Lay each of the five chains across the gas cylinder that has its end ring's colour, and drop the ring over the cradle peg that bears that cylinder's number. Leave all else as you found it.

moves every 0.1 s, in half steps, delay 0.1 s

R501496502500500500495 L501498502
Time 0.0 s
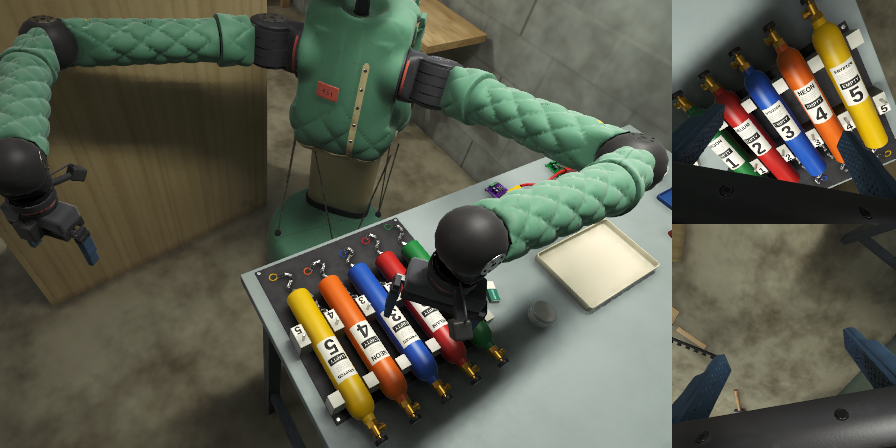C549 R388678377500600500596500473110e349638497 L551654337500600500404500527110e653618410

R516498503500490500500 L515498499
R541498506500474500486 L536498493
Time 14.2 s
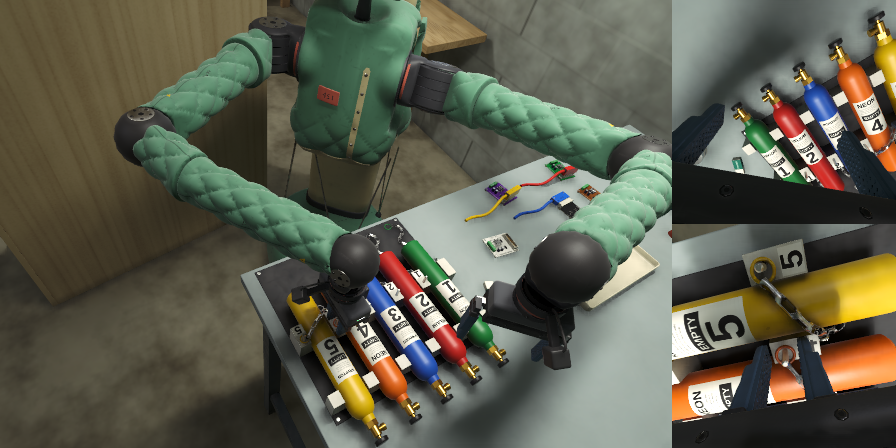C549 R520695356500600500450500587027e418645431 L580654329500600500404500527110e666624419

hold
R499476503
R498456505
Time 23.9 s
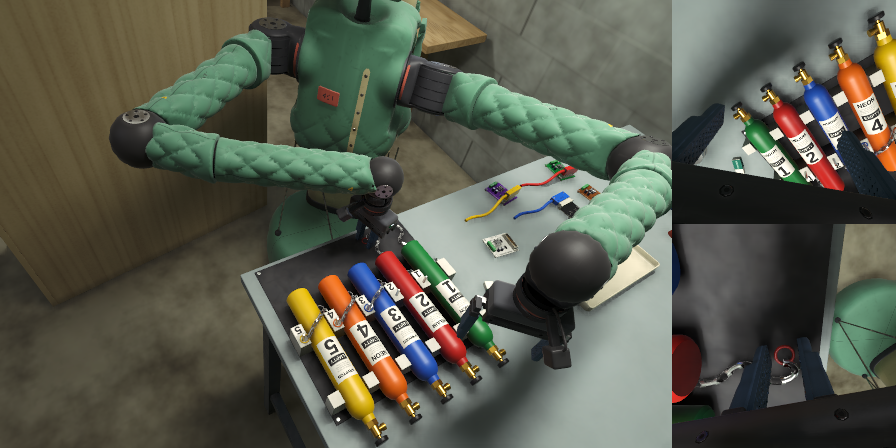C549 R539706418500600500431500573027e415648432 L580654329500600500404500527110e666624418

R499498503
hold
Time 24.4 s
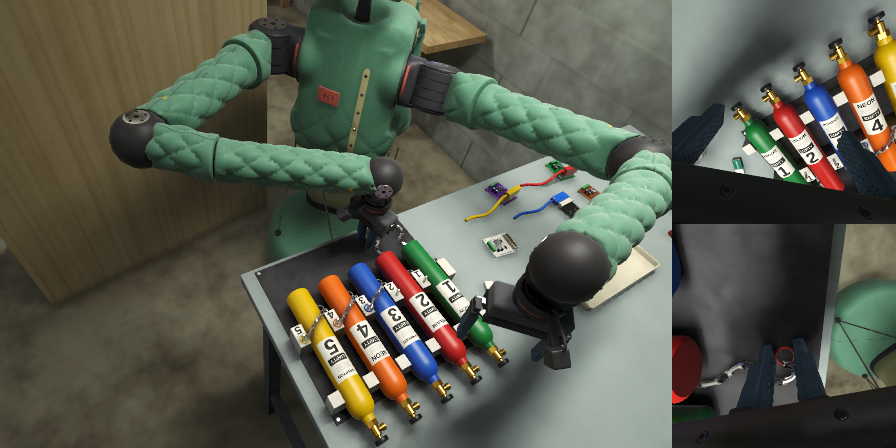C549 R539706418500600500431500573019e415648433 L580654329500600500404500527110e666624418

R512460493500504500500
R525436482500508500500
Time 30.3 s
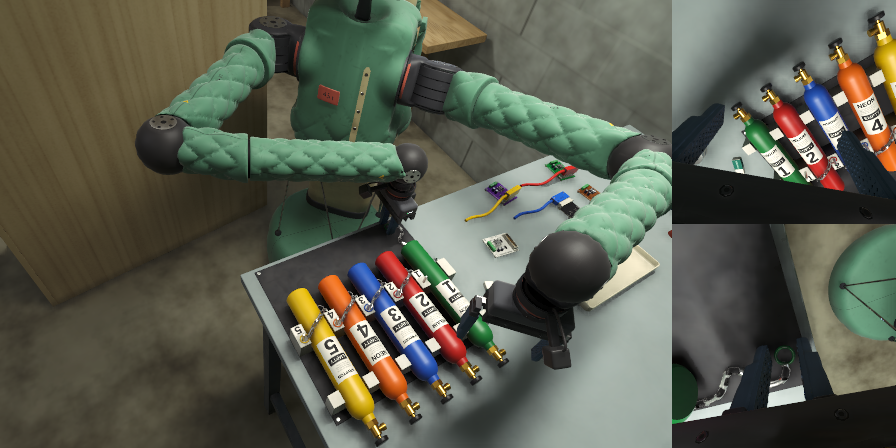C549 R554706431500600500456500590019e429646427 L580654329500600500404500527110e666624418

hold
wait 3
R506480498e510492498
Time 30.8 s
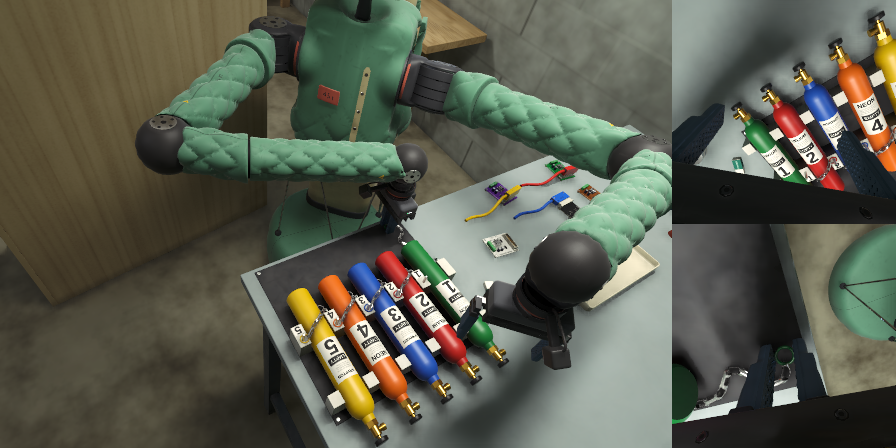C549 R554706431500600500456500590019e429646427 L580654329500600500404500527110e666624418

R515458490e520478497
R529436476500498500500
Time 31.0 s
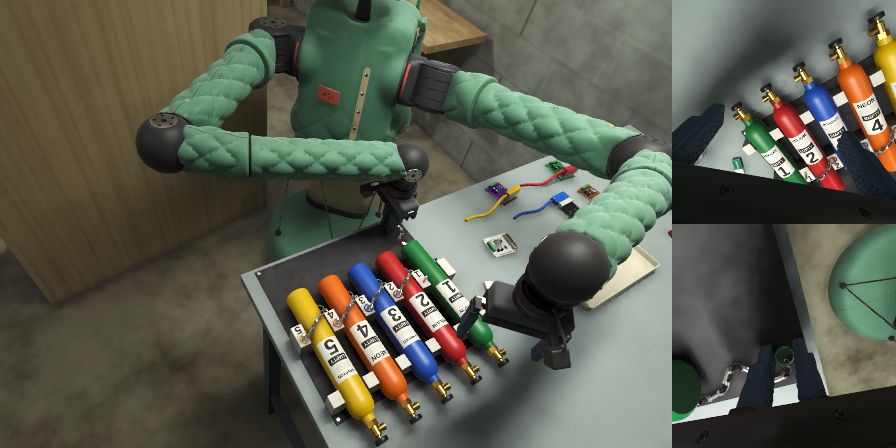C549 R555704430500600500456500590019e430645427 L580654329500600500404500527110e666624418

R540424464500496500500
R547426448
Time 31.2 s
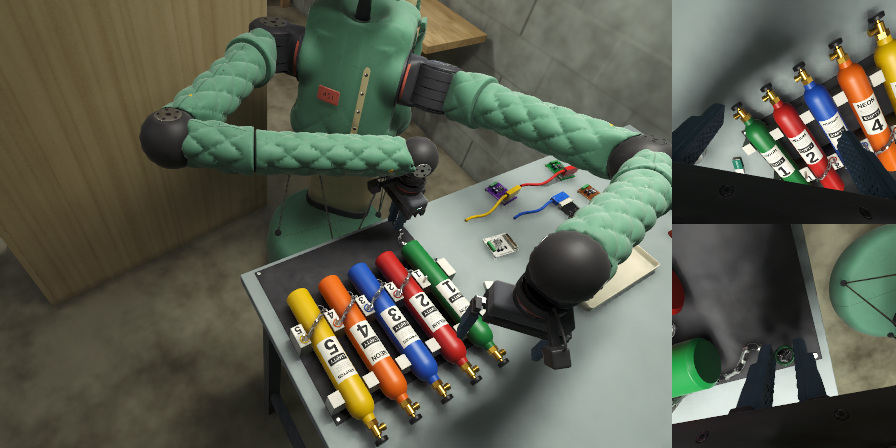C549 R559697427500600500455499589019e432641427 L580654329500600500404500527110e666624418

R551434438498496501500
R552450427
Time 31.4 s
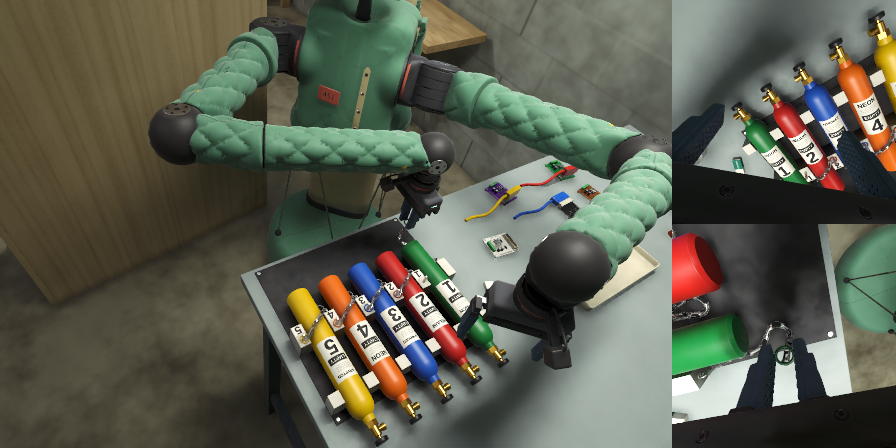C549 R564690421499600501454499589019e437637426 L580654329500600500404500527110e666624418

R549462420499496498500e554492490
R535484412e546504491
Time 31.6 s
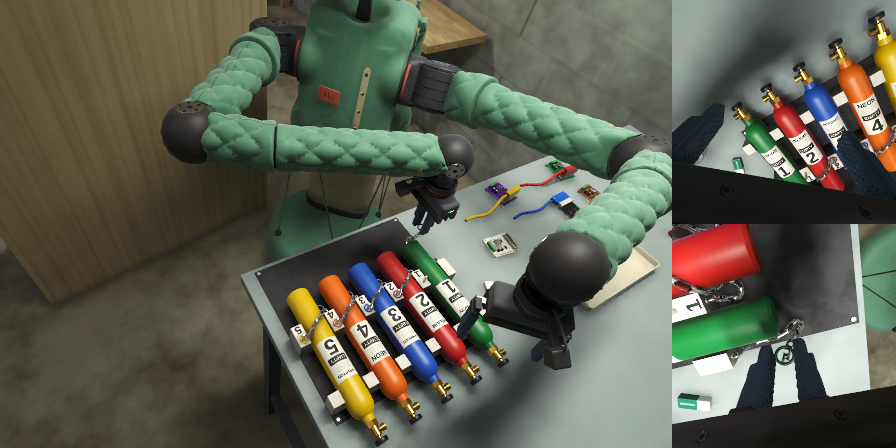C549 R570685413499600501453499588019e444635425 L580654329500600500404500527110e666624418

R517500404497498499500e533516492
R494512404497498499500e519524493
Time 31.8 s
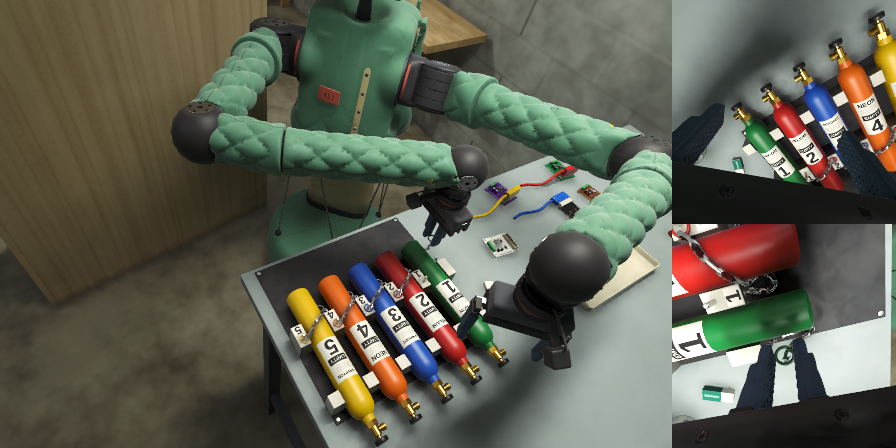C549 R573684403500600501452499588019e448634424 L580654329500600500404500527110e666624418

R474518409497496499500e500528496
R470516430e497524497
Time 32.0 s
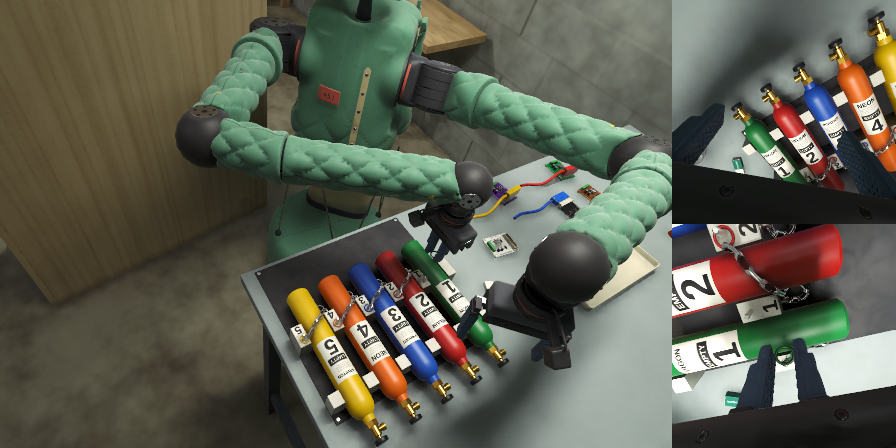C549 R572686393500600501451499587019e450635424 L580654329500600500404500527110e666623418

R476510453
R488504479
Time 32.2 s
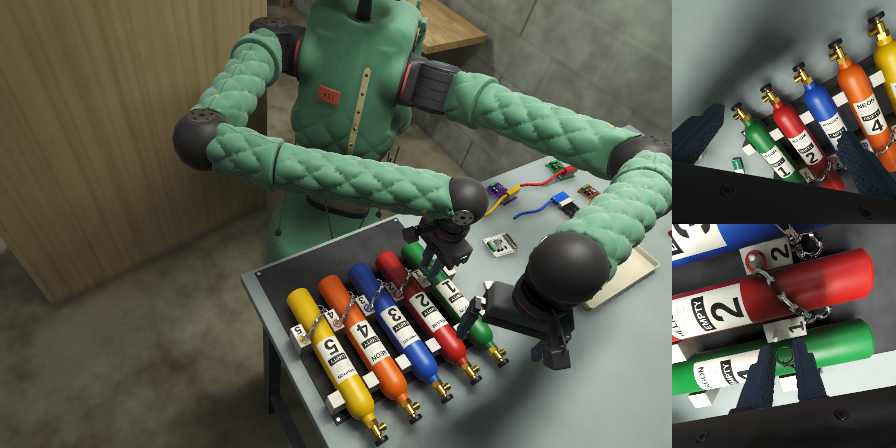C549 R569687386500600500450500587019e449637423 L580654329500600500404500527110e666624418

hold
hold
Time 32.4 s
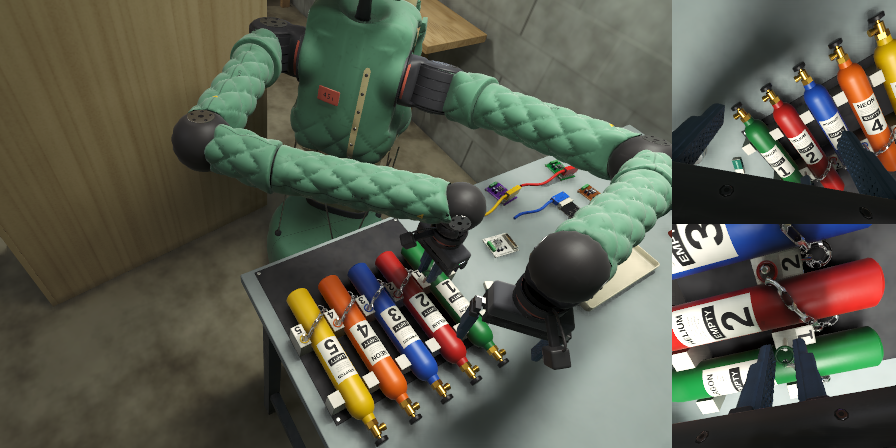C549 R569688384500600500450500587019e449638423 L580654329500600500404500527110e666624418

hold
R499506503
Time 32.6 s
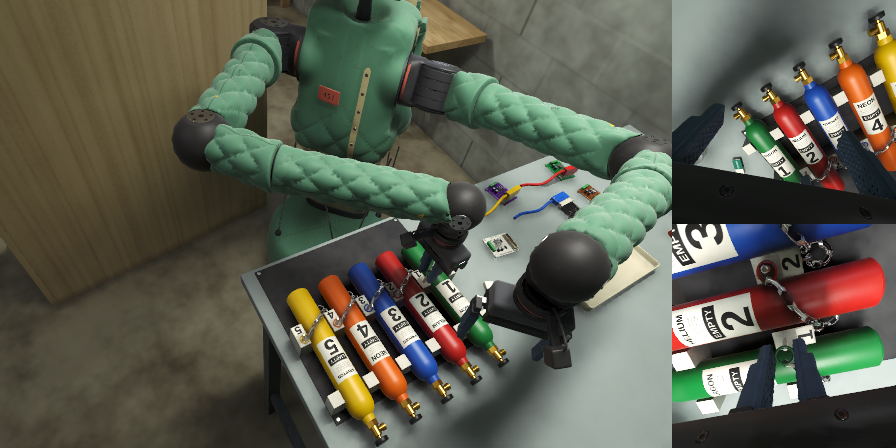C549 R569688384500600500450500587019e449638423 L580654329500600500404500527110e666624418

R499516503
R499520503
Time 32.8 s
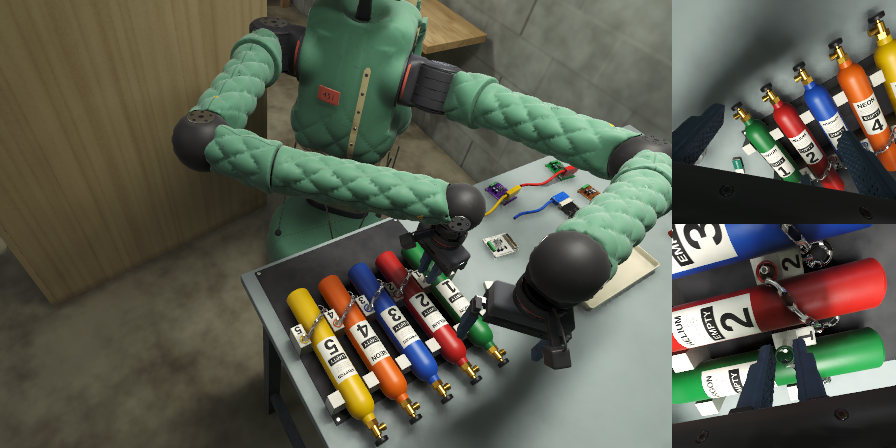C549 R569689384500600500450500587019e448638423 L580654329500600500404500527110e666624418

R499520503
R501520504
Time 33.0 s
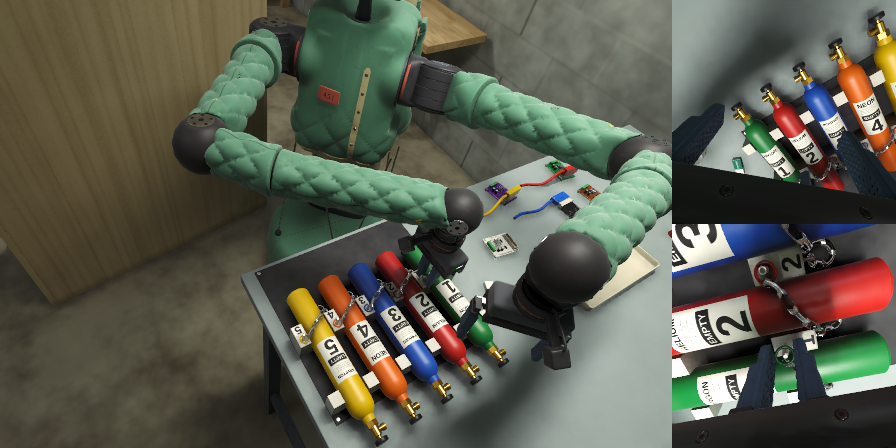C549 R569692384500600500450500587019e448640423 L580654329500600500404500527110e666624418

R501518504500500500510
R501508504500500500508
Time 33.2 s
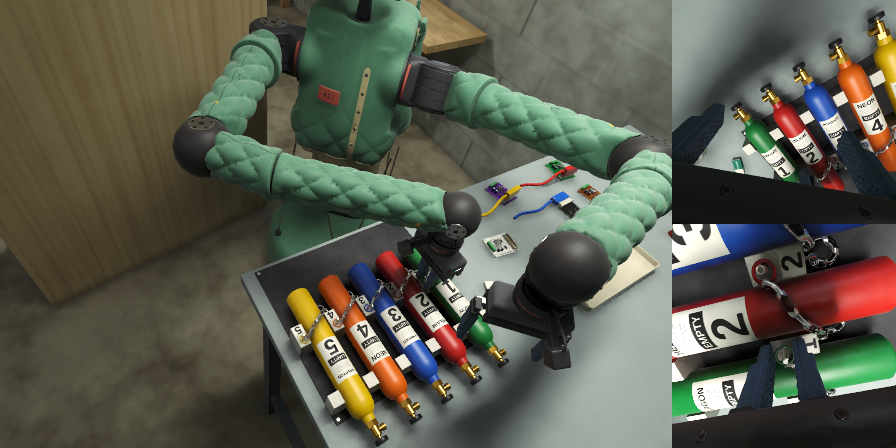C549 R569694384500600500450500587019e448641423 L580654329500600500404500527110e666624418

hold
hold
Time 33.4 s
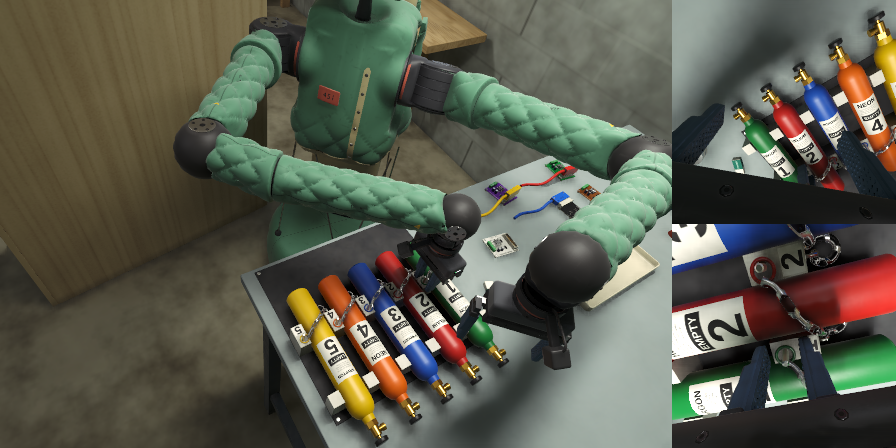C549 R569695384500600500450500587029e449642423 L580654329500600500404500527110e666624418

hold
hold
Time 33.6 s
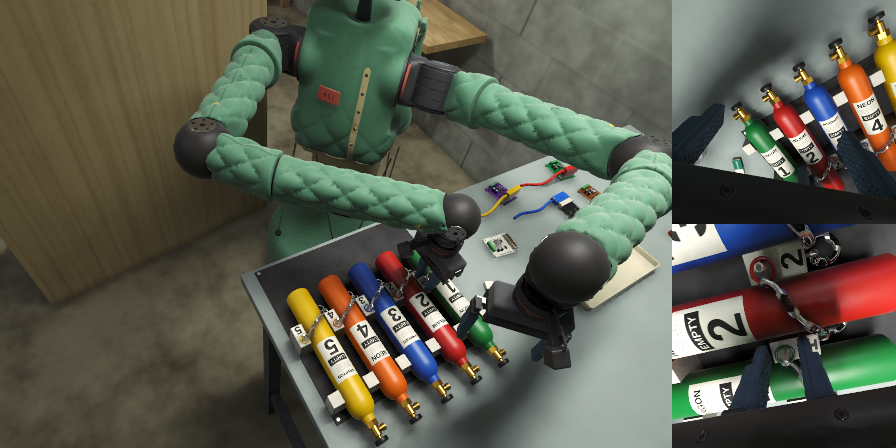C549 R569695384500600500450500587027e449642423 L580654329500600500404500527110e666624418

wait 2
R499478503
R497456503e511480500
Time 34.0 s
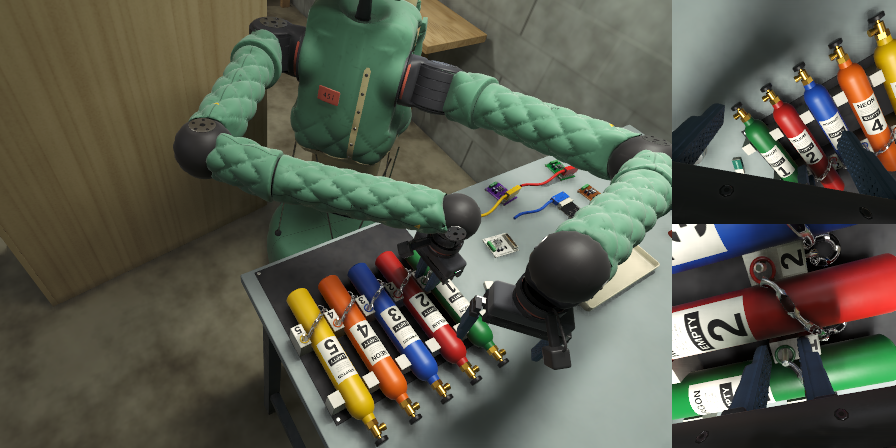C549 R569695384500600500450500587027e449642423 L580654329500600500404500527110e666624418

R493432511
R489416521
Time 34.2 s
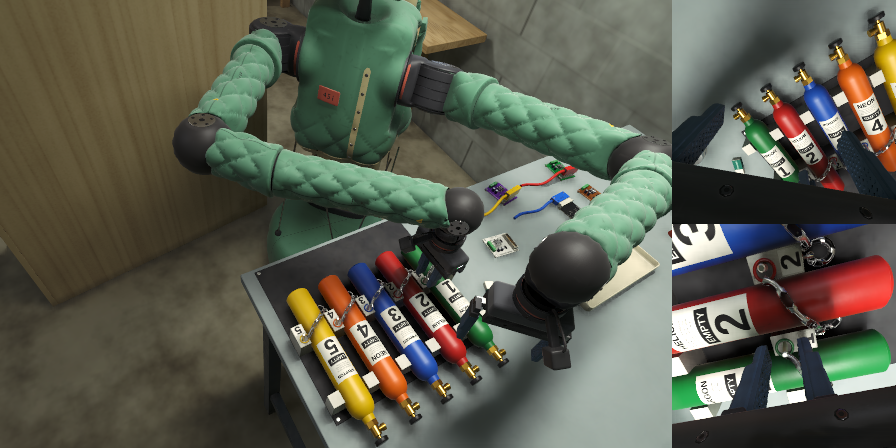C549 R569690384500600500450500587027e449640423 L580654329500600500404500527110e666624418

R478414538
R471426549
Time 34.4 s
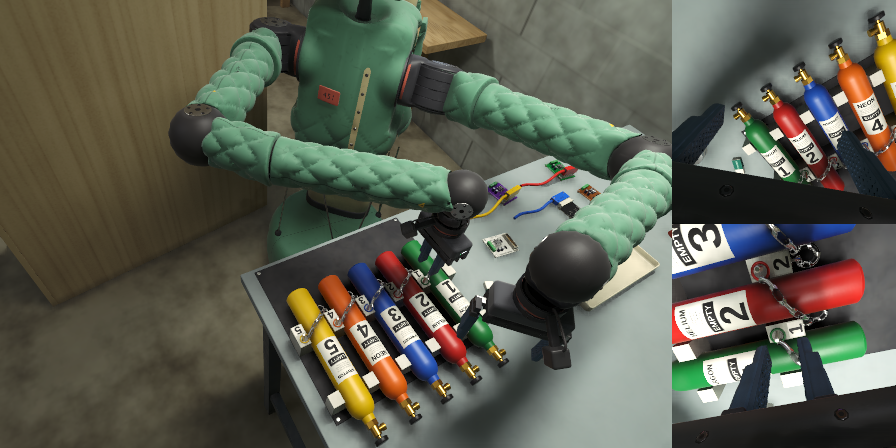C549 R567680387500600500450500587027e447635424 L580654329500600500404500527110e666624418

R474446544e478478508
R482462530
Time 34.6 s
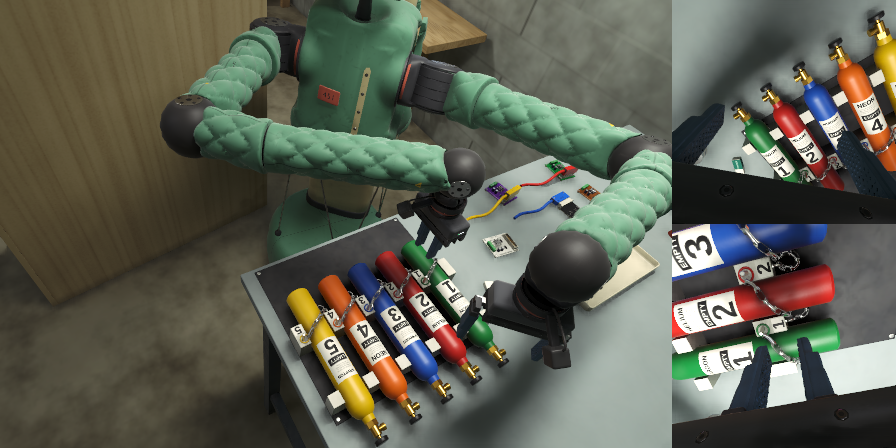C549 R564674392500600500450501587027e444631425 L580654329500600500404500527110e666624418

R492480518
hold
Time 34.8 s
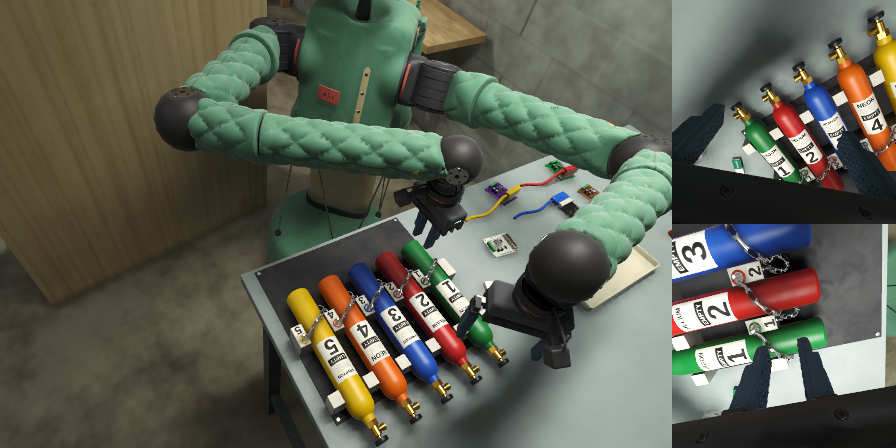C549 R563670395500600500450500587027e442629426 L580654329500600500404500527110e666623418

hold
hold
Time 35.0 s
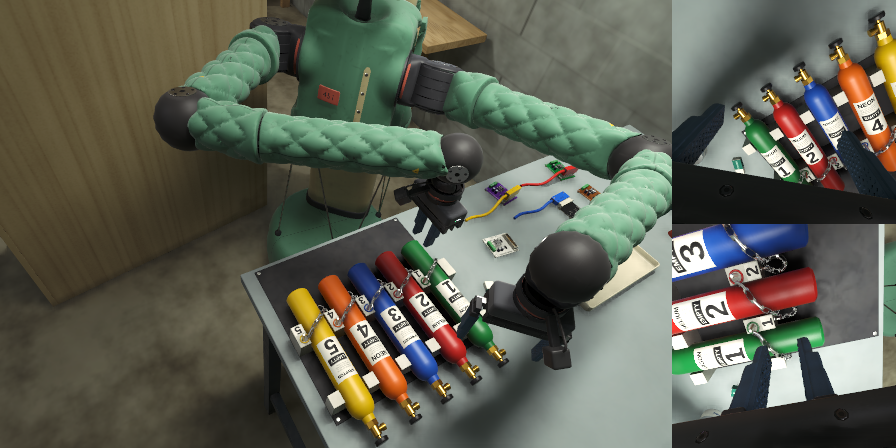C549 R563670395500600500450500587027e441628427 L580654329500600500404500527110e666624418

hold
hold
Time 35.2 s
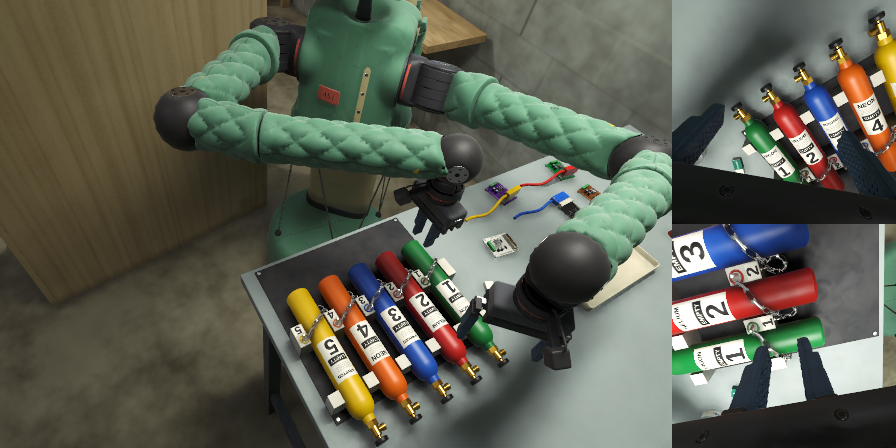C549 R563670395500600500450500587027e441628427 L580654329500600500404500527110e666624418

hold
hold
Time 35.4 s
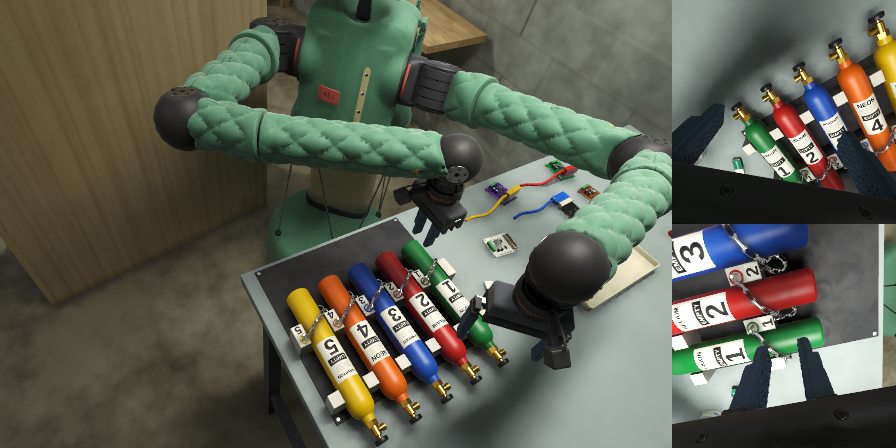C549 R563670395500600500450500587027e441628427 L580654329500600500404500527110e666624418

hold
hold
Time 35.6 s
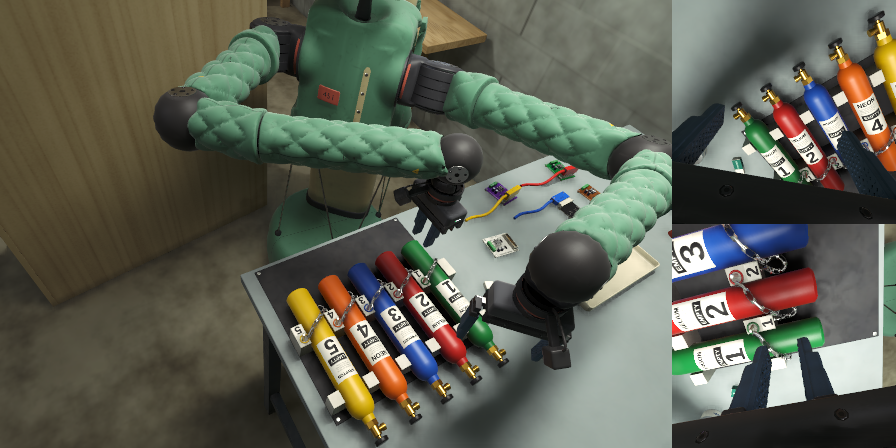C549 R563670395500600500450500587027e441628427 L580654329500600500404500527110e666624418

hold
hold
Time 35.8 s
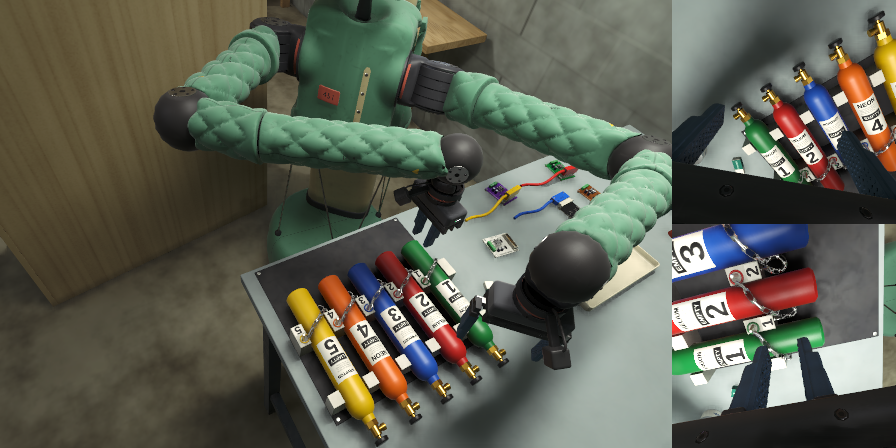C549 R563670395500600500450500587027e441628427 L580654329500600500404500527110e666624418

hold
hold
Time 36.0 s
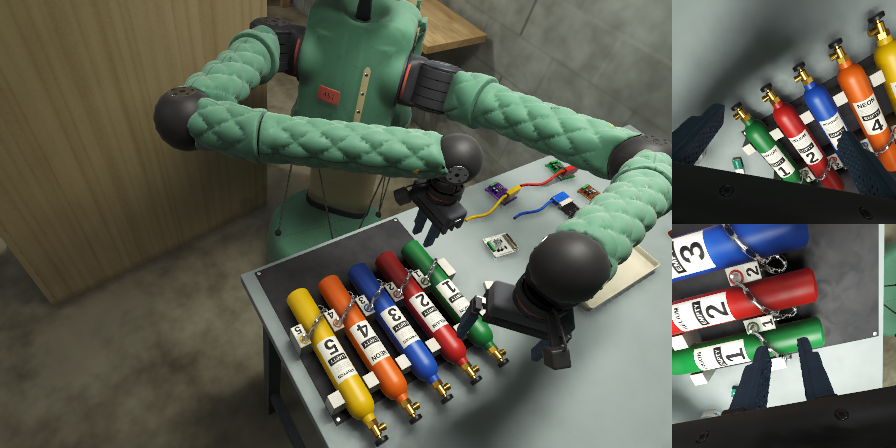C549 R563670395500600500450500587027e441628427 L580654329500600500404500527110e666624418

done
